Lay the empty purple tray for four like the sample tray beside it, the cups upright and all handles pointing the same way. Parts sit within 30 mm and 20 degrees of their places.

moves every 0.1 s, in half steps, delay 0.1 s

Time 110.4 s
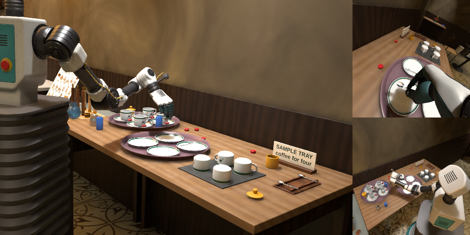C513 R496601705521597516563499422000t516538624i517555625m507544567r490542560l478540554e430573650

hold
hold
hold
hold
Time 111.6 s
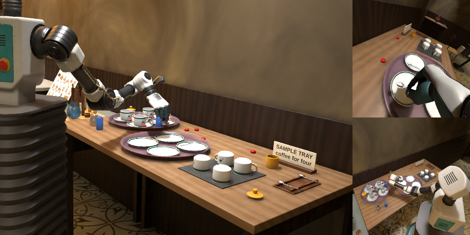C513 R493608707520597516564500423000t515538624i516555625m507544568r490542560l478540554e426574651

R497554497
R497544497
R499528498
R499518498
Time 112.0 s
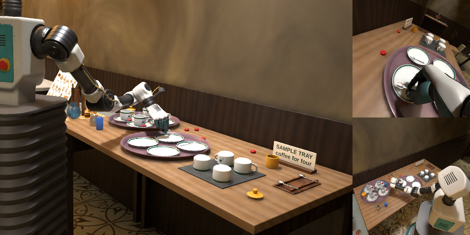C513 R493620707520597516563500422000t515538624i516554625m507544568r490542560l478540554e425575651

hold
R496500499
hold
hold
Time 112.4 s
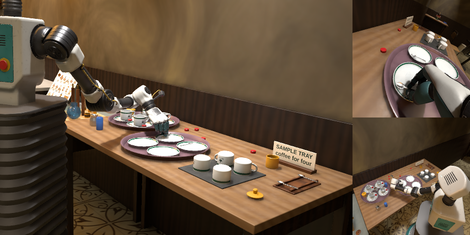C513 R494623707520597516563500422000t515538624i516555625m507544568r490542560l478540554e425575651

Ri500497499
Rt500501500i500499500
Rt500499500i500501500
Rt500496500i500503500
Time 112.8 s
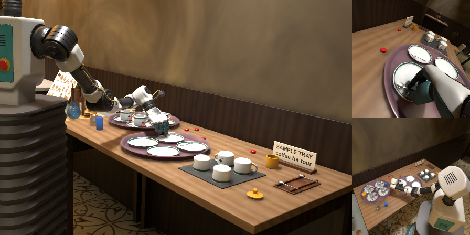C513 R493623707520597516563500422000t515538624i516556625m507544568r490542560l478540554e425575651

hold
Ri500502500
Rt500498500
Rt500498500
R498492499
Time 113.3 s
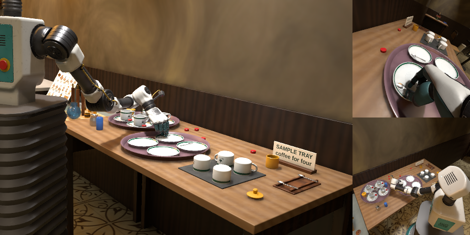C513 R493623707520597516563500422001t515535624i516558625m507544568r490542560l478540554e425575651

R498472499t500498501
R498448499t500499501i499502500m500500502r500500502l500500501
R498418499500498500500l500500502
R501402498500496500500t500498500i499504500m500500502l500500503
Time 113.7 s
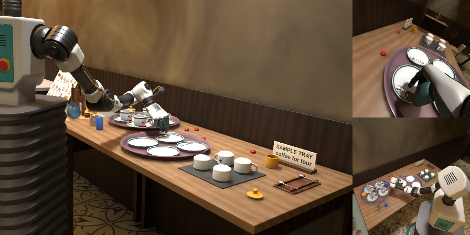C513 R493617707520597516563500422003t515533624i516559625m507544569r490541561l478540555e425575650

R511416493498488499500m500500502r500500502
R521444487496480499500m499500502r500500502
R528472483494470500500m499500502r500500502l501500501
R535488481494464500500i500501500m500500502r500500502l501500501
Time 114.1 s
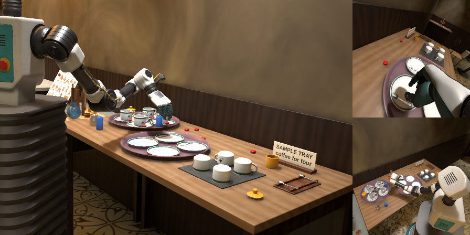C513 R497602706518597517571499430007t515531624i515562625m506544572r490542563l478540558e428574649

R537494482494462498500
R537496480494460498500m500499501r500499501l500499501
R537496480494460500500r500499501
R537496480494460500500
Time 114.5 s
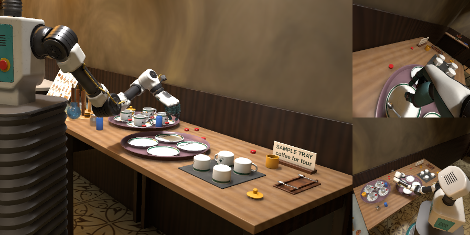C513 R505602702514598516588496453007t515531624i515563625m506544574r490541565l478539559e433578641

R537496482494460498500
R535496481494462498500
R537496480496462501500
R537496480496460501500
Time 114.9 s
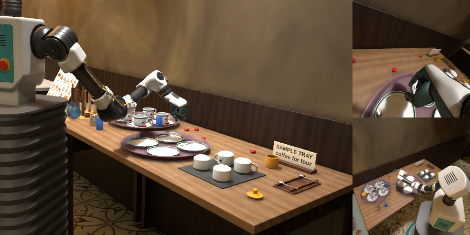C513 R514602697508599515598494484007t515531624i515563625m506543574r490540566l478539559e443579629

R537496480494460500500
R537494482494462498500
R537494482494462498500
R535496481494462500500
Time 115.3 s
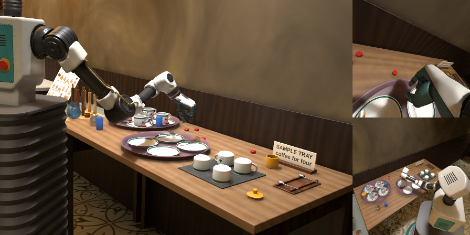C513 R522602693505599512599494513007t515531624i515563625m506543574r490540566l478539559e452576619

R535496481494462500500
R537496480494460500500
R537494480496460499500
R537494482496462499500
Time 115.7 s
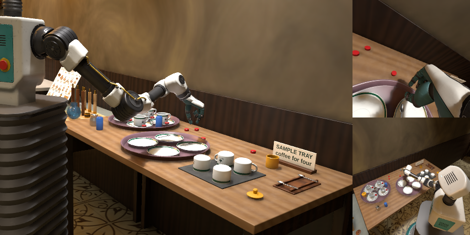C513 R530601690502600508591495541007t515531624i515563625m506543574r490540566l478539559e460570611

R535496481494462500500
R537496482494460500500
R537496482494460498500
R537494482494462498500
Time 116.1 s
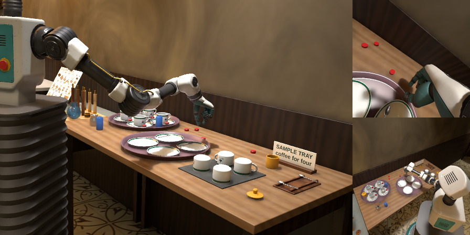C513 R538602686500600504576498565007t515531624i515563625m506543574r490540566l478539559e466563609

R535494481494462500500
R532496483494464500500
R521496487496476499500
hold
